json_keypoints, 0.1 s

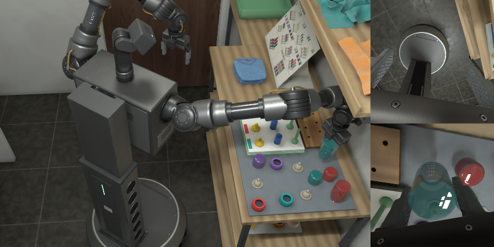R 415 -748 126, 0 0 -100, -52 -85 0, 57. L 387 -10 286, 0 0 -100, 0 -100 0, 110. Base. Camera -781 -737 1458, 56 32 -76, 52 -85 2
{"right": {"points": [414.1, -747.6, 245.7, 434.9, -715.2, 125.7, 394.3, -781.1, 125.8]}, "left": {"points": [387.2, -10.2, 405.9, 387.1, -75.1, 285.8, 387.1, 54.9, 285.9]}, "base": [0.0, 0.0, 0.000]}

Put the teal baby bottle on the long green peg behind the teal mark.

{"right": {"points": [419.4, -713.1, 291.2, 438.4, -683.1, 171.2, 401.0, -743.9, 171.3]}, "left": {"points": [386.7, -9.1, 406.1, 386.7, -74.2, 286.1, 386.7, 55.8, 286.0]}}
